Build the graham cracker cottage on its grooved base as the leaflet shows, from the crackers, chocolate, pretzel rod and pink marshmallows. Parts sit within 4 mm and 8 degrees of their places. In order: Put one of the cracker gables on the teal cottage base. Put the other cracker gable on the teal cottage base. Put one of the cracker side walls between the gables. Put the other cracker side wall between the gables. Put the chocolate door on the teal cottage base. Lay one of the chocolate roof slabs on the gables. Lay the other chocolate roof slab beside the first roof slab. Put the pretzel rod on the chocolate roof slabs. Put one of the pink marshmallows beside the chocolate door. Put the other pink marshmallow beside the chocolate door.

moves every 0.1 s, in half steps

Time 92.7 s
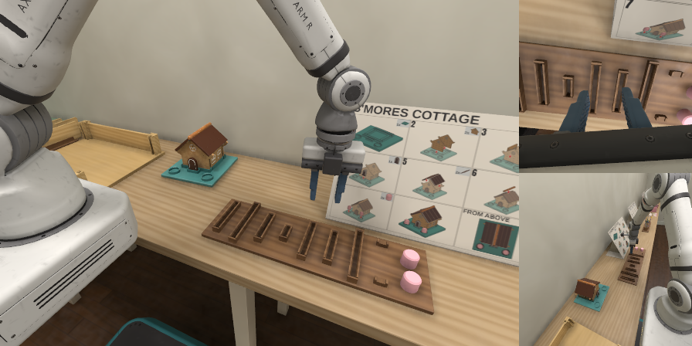C532 R537589358499600501598501480040e470463349

R583524416500496498500
R583522418500496500500
R583522418498496500500
R583522418499496498500
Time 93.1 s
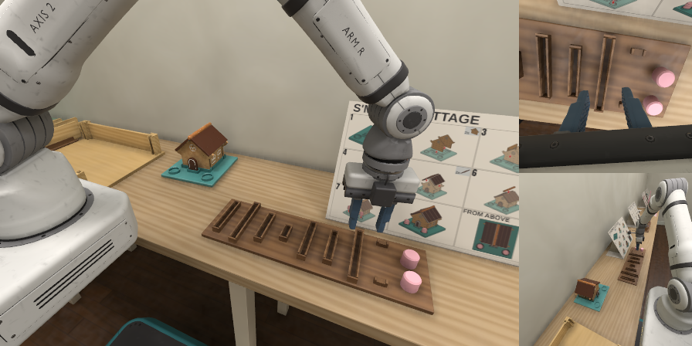C532 R554594342499600501599501483040e481474341

R581522417500496498500
R573526426500496498500
R559532439
R541532459
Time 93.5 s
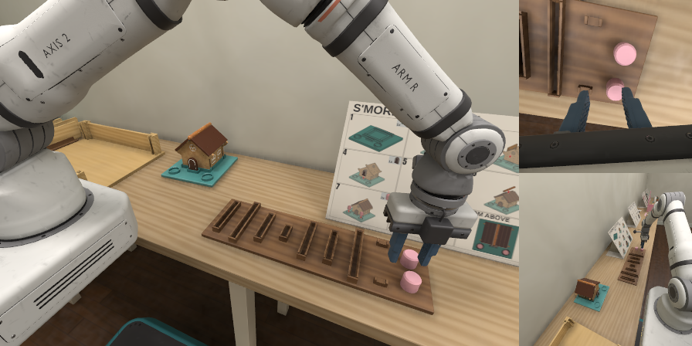C532 R567600327500600502599500485040e489487332

R525528475
R513520489500498500500
R503510497
R500502500
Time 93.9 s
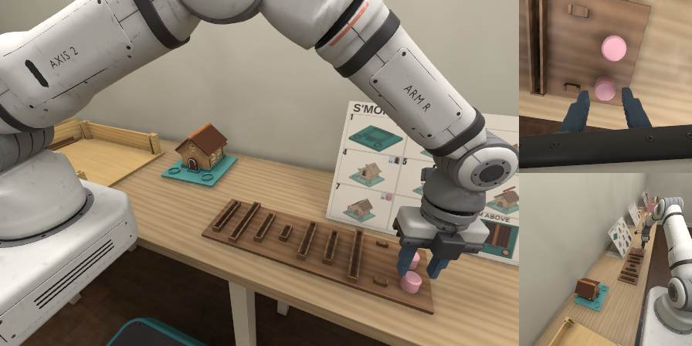C532 R569603325500600502599501486040e492492331

hold
hold
R500506500498502500500
R500514500
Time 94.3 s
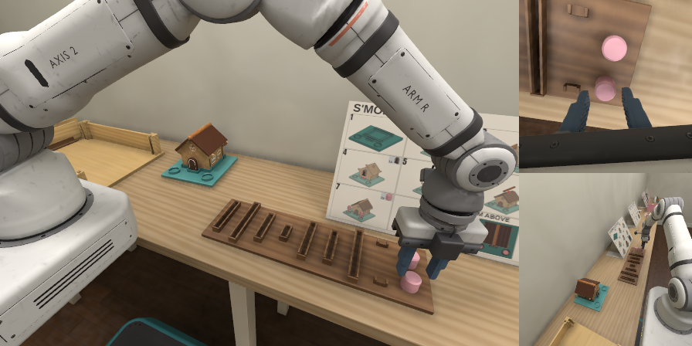C532 R569604325500600501599500485040e492492331

R500526500
R500532500498500500491
R500528500
R500518500
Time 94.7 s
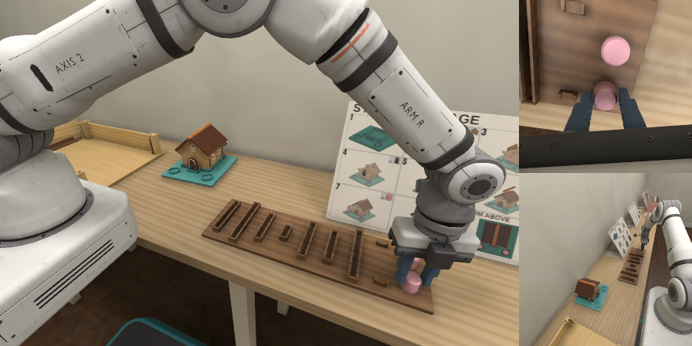C532 R569609325500600500599500485031e494495331

R500508500
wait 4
R500500500500500500497
R500500500500500500497
hold
hold
hold
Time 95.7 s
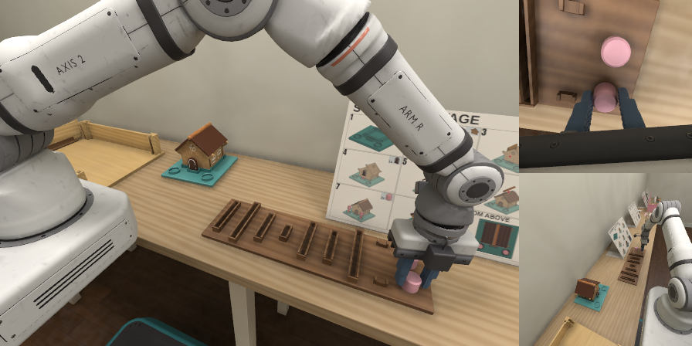C532 R569610325500600500599500485031e494496331

hold
hold
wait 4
R500492500
R498486501
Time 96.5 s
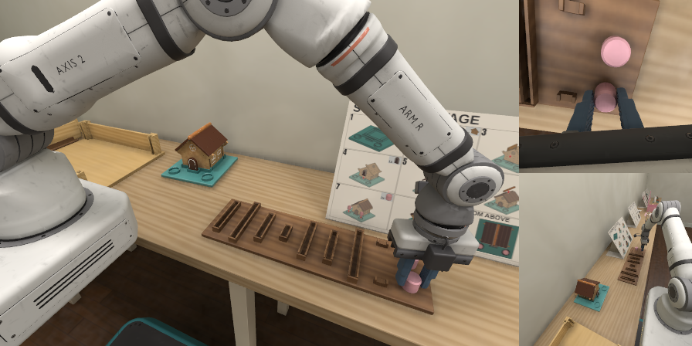C532 R569610325500600500599500485028e494496331

R492474506
R482466514
R468462529
R450466543
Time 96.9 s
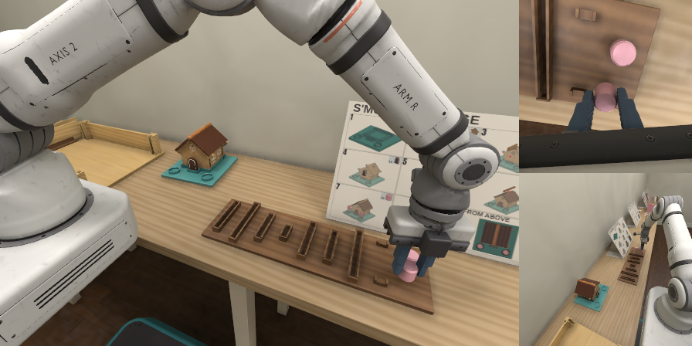C532 R566604328500600500599500485028e491489333

R431476559
R419488566500498500500
R413494573
R413496575
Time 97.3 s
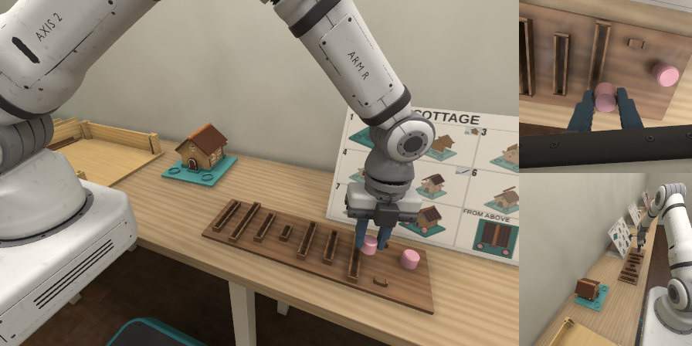C532 R551600341501600500599499486028e483477340

R413496575
R411496572500498502500
R411494572
R413494575
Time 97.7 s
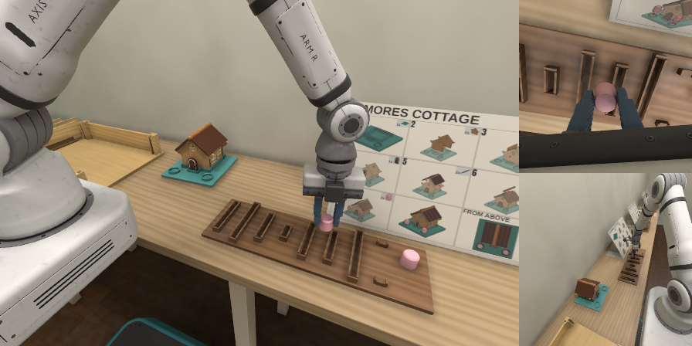C532 R533600356500600499599499487028e475468348

R413496575502498500500
R413496573
R411496572
R411494574
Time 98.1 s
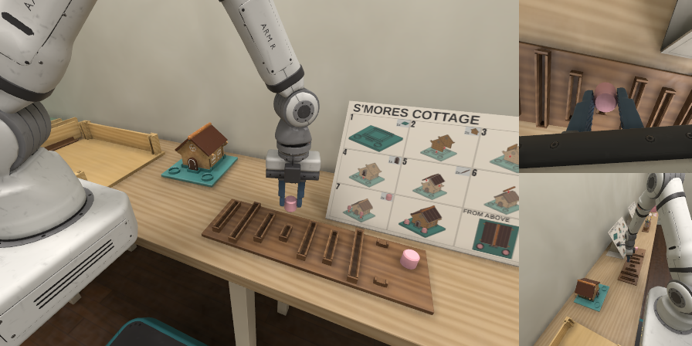C532 R515599371501600500599499488028e466461357

R411496574500498502500
R413496573
R413496573
R413496573502498500500
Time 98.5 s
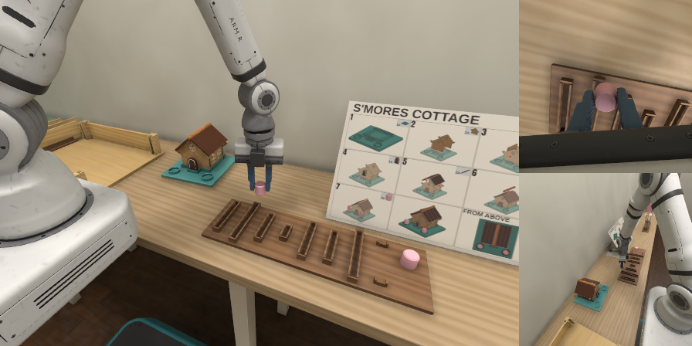C532 R498598386500600499599499489028e457457366

R413494575
R413494575
R413496575
R413496573500498502500
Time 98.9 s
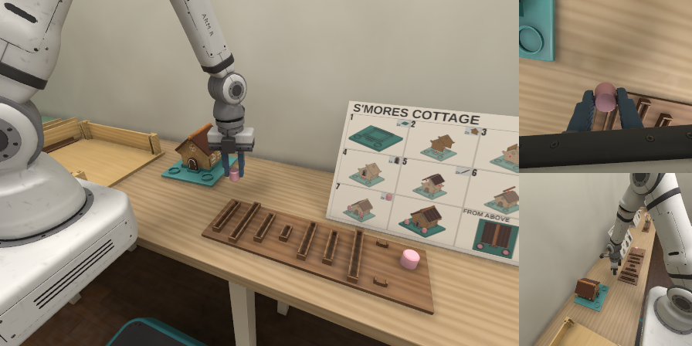C532 R480597401501600499599499489028e447455375

R415496573
R416498571502498500500
R426506562
R442514549
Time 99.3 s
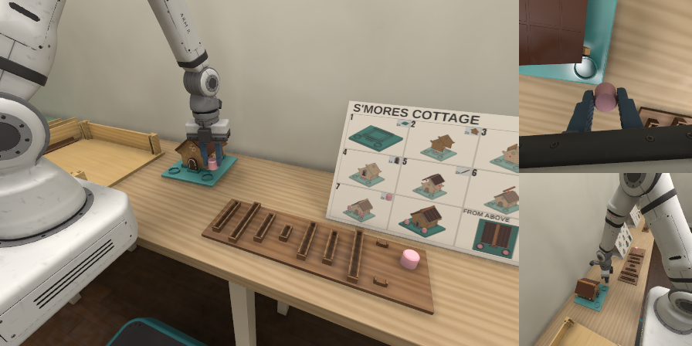C532 R463597415501600500600499491028e438454383

R462518534
R479520519
R492514508
R498508501
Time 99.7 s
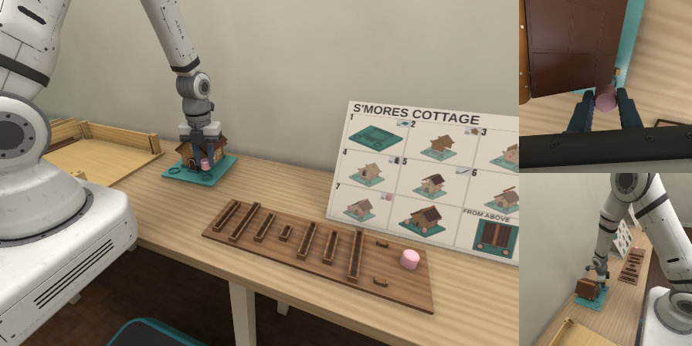C532 R458600420501600500600499491028e436456388

hold
hold
hold
R502506500500498502500
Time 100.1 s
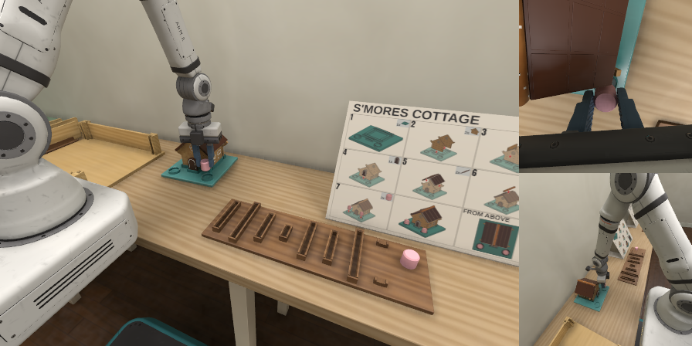C532 R458601420500600500600500491028e436457388

R502514500
R500522500
R500526500498498500500
R500528498
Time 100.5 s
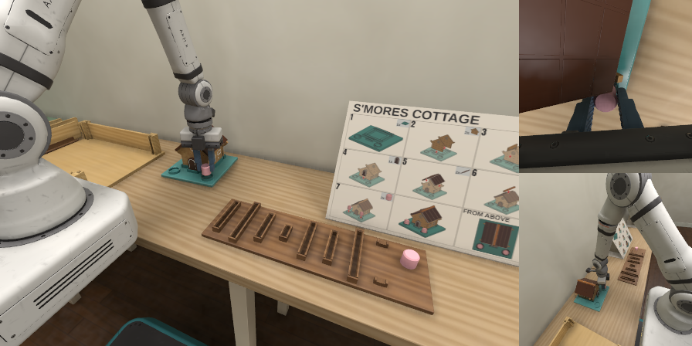C532 R458605420500600499600500492028e438459391

R502524500
R500516500
R500508500
hold
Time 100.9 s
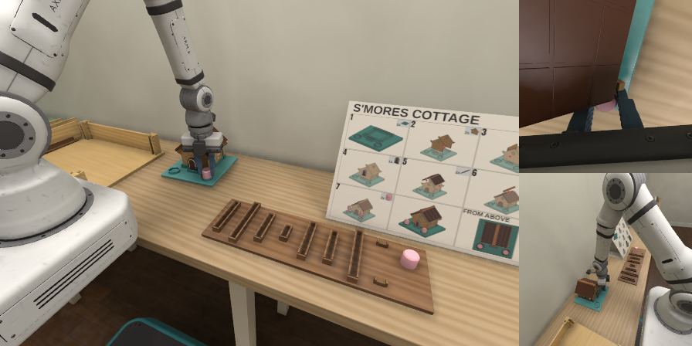C532 R458608420500600499600500492028e440462394

R500502500
hold
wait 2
R500500498500500500512
hold
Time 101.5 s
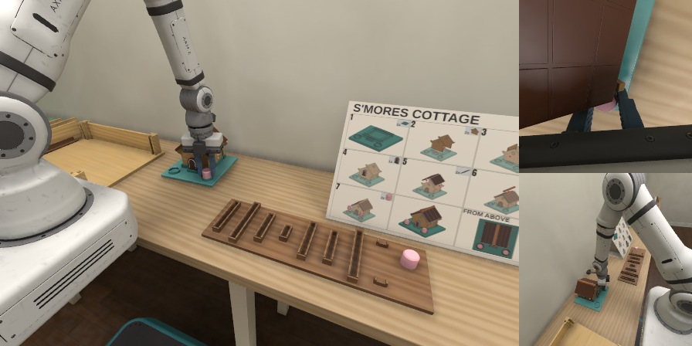C532 R458609420500600499600500492034e440462394

hold
hold
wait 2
R500488500
R500476500
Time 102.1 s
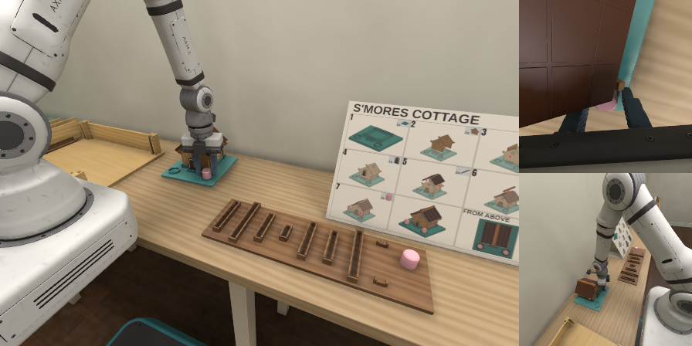C532 R458608420500600499600500492040e440462393

R508462494
R518454486500502500500
R540456473500504500500
R558466459500506500500
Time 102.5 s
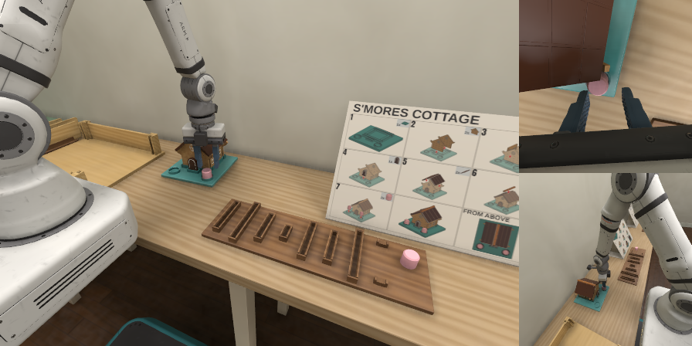C532 R462600417500600499600500491040e439456386

R580482446500506500500
R592494437500508500500
R598500432500508500500
R598500430500508500500
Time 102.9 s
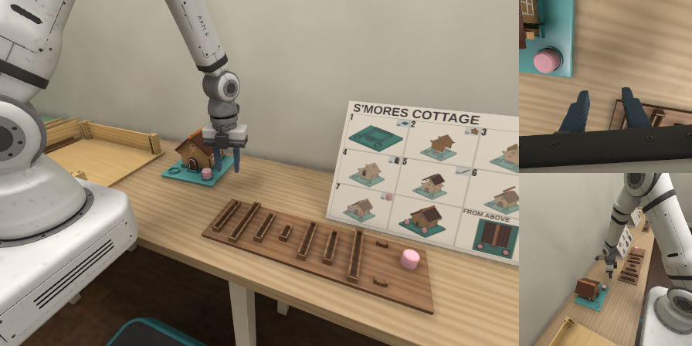C532 R479598405499600500599501486040e447456377

R598500432500508500500
R598500432500508500500
R600502433499508498500
R600502431499508498500
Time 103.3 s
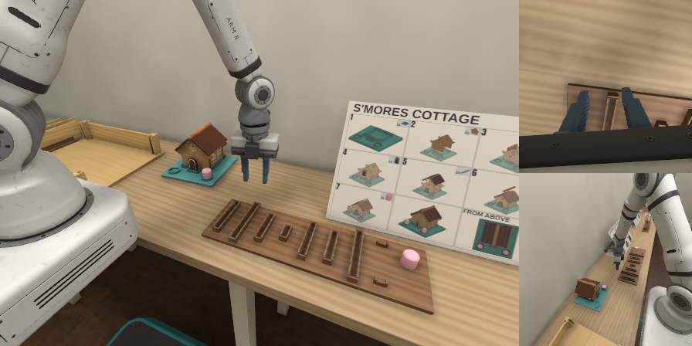C532 R499598391499600500598501481040e458458368

R598502430500508500500
R600500433500508500500
R600500433499508498500
R600500433499508498500
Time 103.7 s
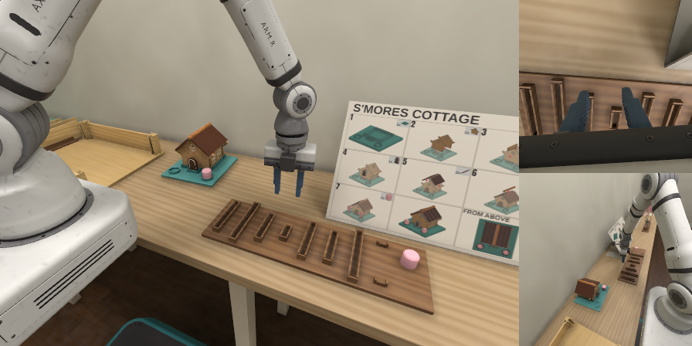C532 R519598377499600500597501475040e468463360

R598500432500508498500
R598500432500508500500
R598500432500508500500
R598500432500508500500
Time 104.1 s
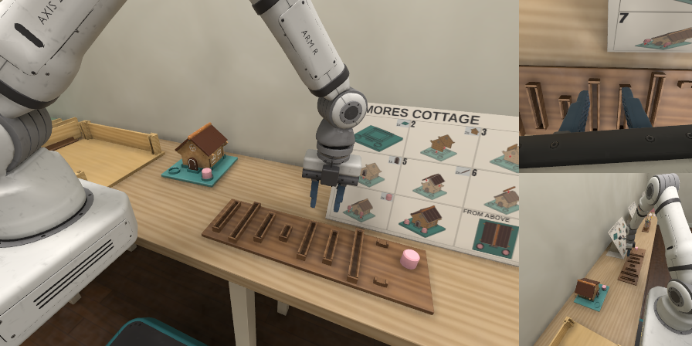C532 R539598363499600501595501470040e477471352

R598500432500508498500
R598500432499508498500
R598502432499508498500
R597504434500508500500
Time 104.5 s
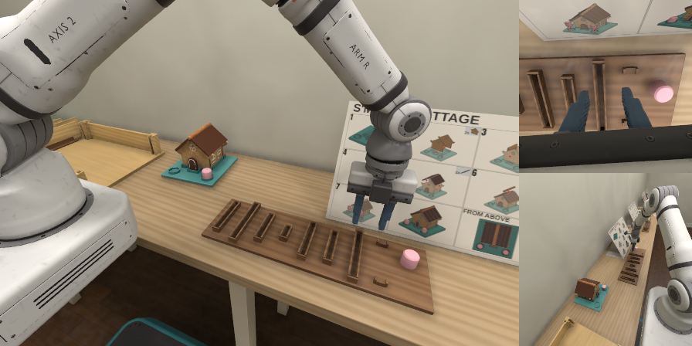C532 R559598350499600500594501465040e486481344

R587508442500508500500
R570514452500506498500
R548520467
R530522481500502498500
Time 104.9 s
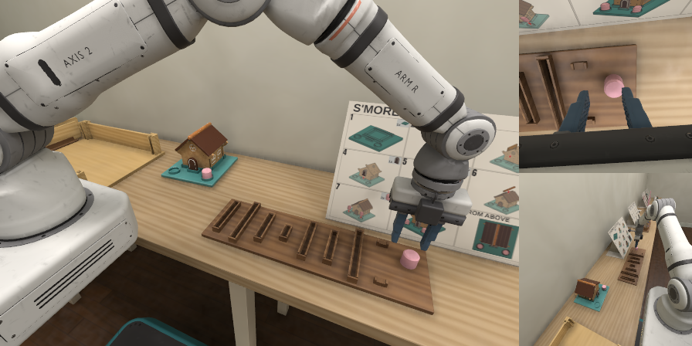C532 R574601339499600501592501461040e494494338

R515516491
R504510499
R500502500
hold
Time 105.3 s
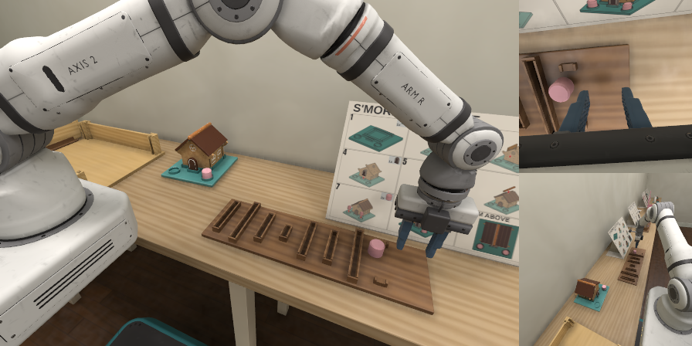C532 R575603338500600501592501460040e495497338

hold
R491494504500500500503
R481486510
R465474518498498500500
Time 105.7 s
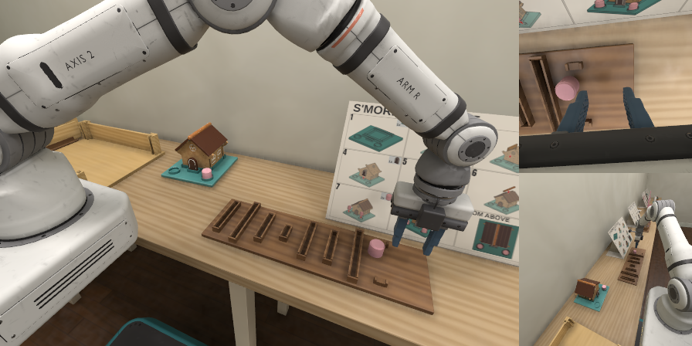C532 R573602339500600501592501460043e494495338

R453468523
R448470526
R451480523
R463496517500498500500
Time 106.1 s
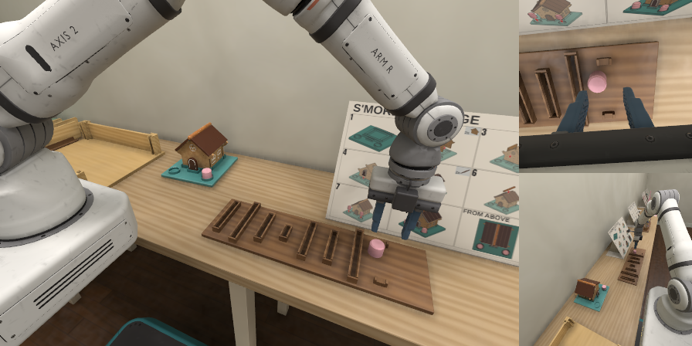C532 R563597344500600500592500461043e488484341

R477506511
R491508504
R498506501
hold
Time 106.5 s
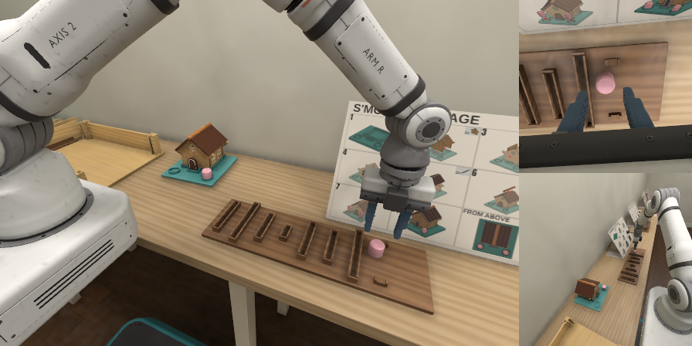C532 R561598345500600500592500462043e487482342

hold
hold
R500506498
R500516498500500502500
R500532498
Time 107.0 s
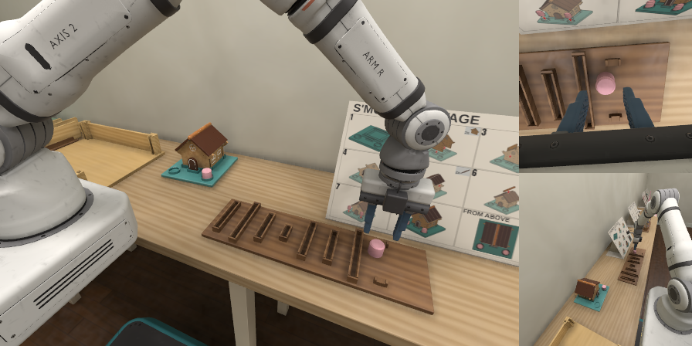C532 R561600345500600500592500462043e487483342

R500540500
R500542500
R502534500500498500488
R500524500
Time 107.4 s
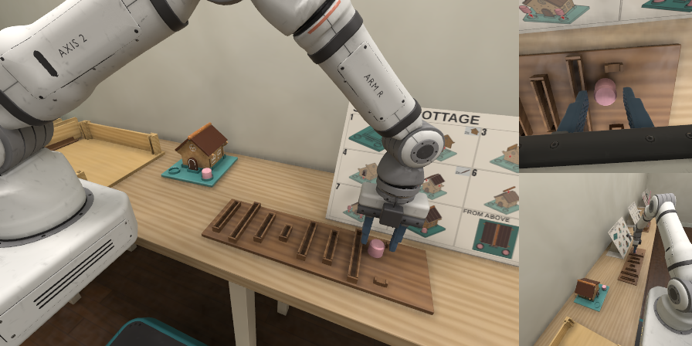C532 R561607345499600500593501462043e490488342

R500512500
hold
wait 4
R500500500500500500497
R500500500500500500497
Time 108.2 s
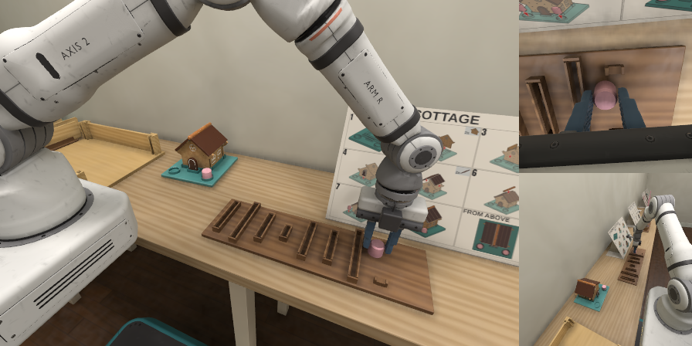C532 R561609345499600500593501463031e491489342

hold
hold
hold
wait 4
R500494500
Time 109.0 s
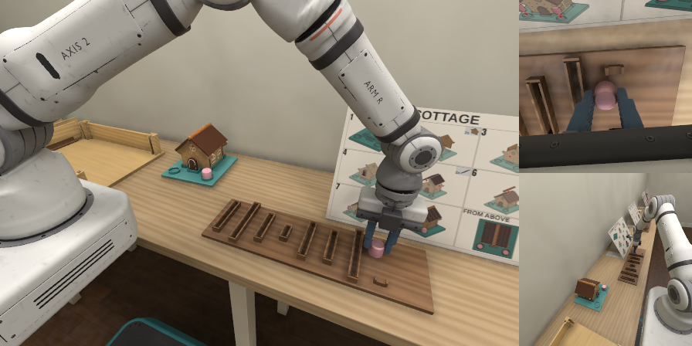C532 R561609345499600500593501463028e491489342

R500486500
R493470504
R481458512500502500500
R463450524
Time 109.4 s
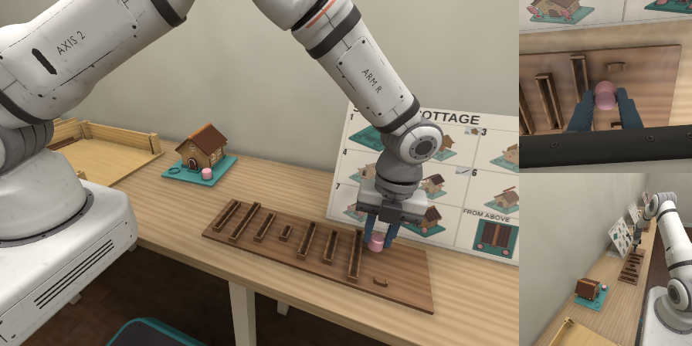C532 R560604346499600500593501462028e488485342

R444450535500502500500
R426454547500504500500
R414458554
R409464559500504500500
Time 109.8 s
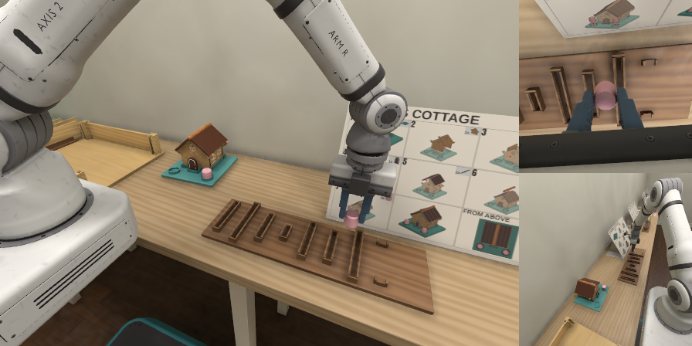C532 R546595355500600500592500460028e479472347

R407466559500504502500
R407472559500506502500
R406476561
R404484562500504500500
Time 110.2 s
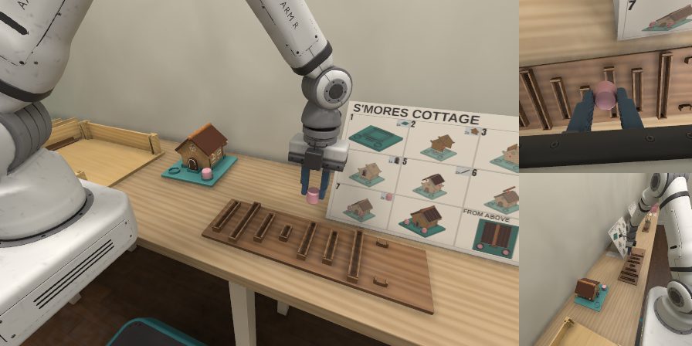C532 R527589367500600499590500457028e466460353

R404488562502504500500
R402494562501506502500
R404494560
R404496562500504500500
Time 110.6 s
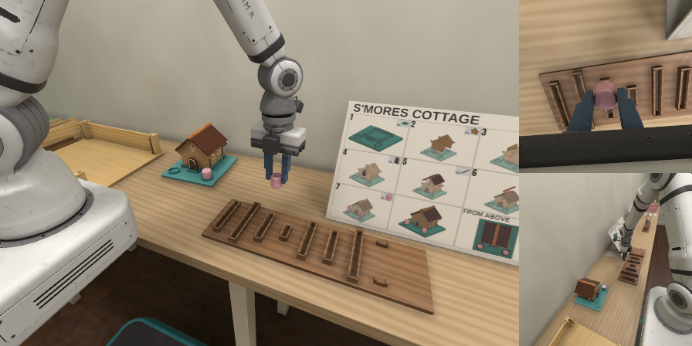C532 R507587380500600500589500454028e455454359

R402496562500504500500
R402496562500506502500
R404496562
R404496562502504500500
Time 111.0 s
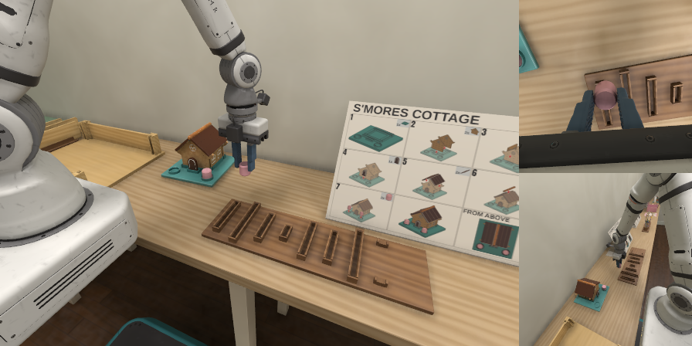C532 R488586392500600499587500451028e444449365

R401496564502504500500
R402496562502506500500
R404496562
R404496562501504502500
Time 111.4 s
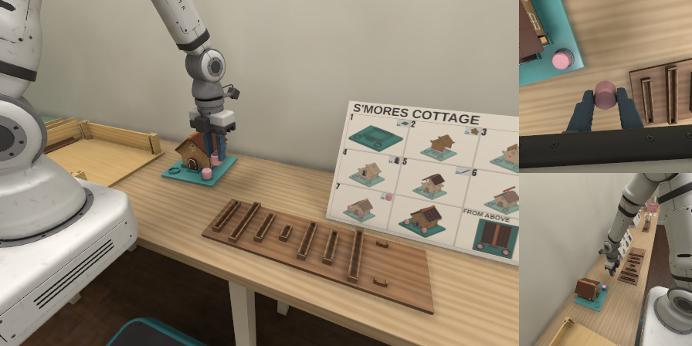C532 R468585405500600500586499449028e434447370

R403494564501504502500
R403496564500506502500
R403496564
R403498564502504500500
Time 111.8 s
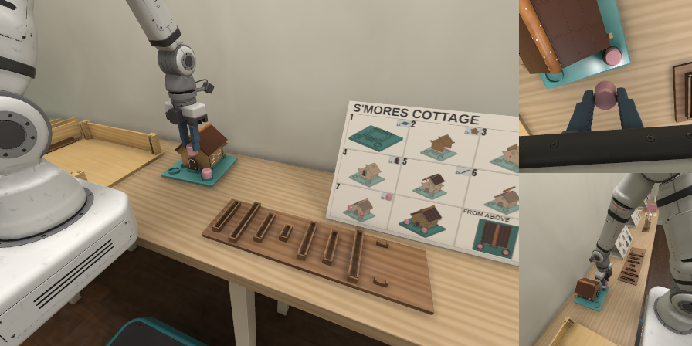C532 R448584418500600499584499446028e424446376

R406500561502504500500
R421516552501504502500
R437534544
R459554531501502502500
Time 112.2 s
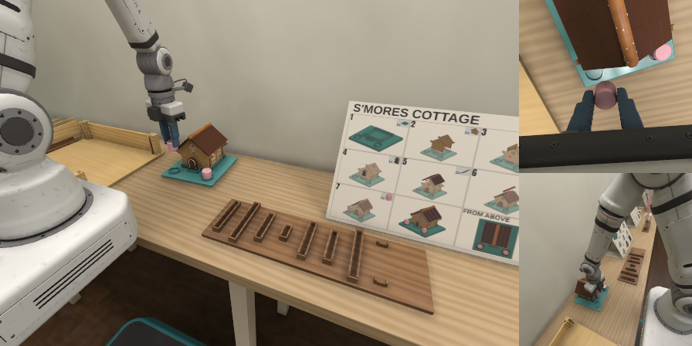C532 R432587428500600500583500444028e417448383

R477562517
R490556506
R498542501500500500500
R500524500
